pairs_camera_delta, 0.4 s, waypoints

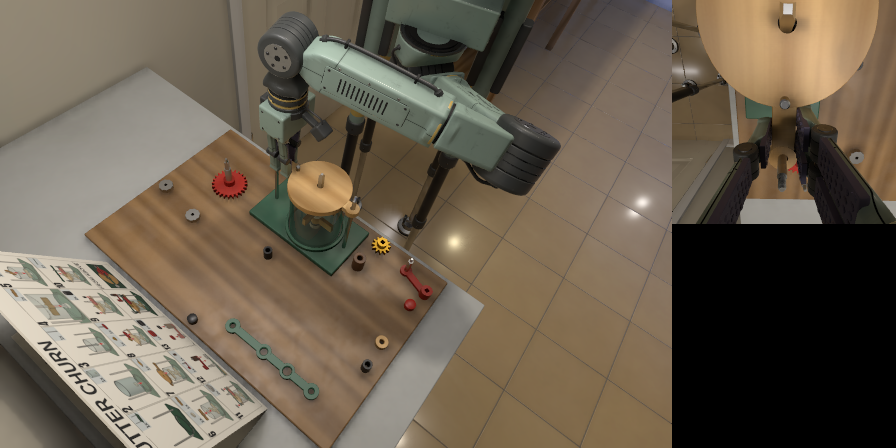R -93 -119 828, -11 55 83, -59 63 -50, 20. Base. Camera 807, 11 -54 -84

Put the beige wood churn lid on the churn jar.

position x=-1 y=+4 z=+7 rotation rx=-0.1 ry=+0.1 rz=+0.0 grip=-9
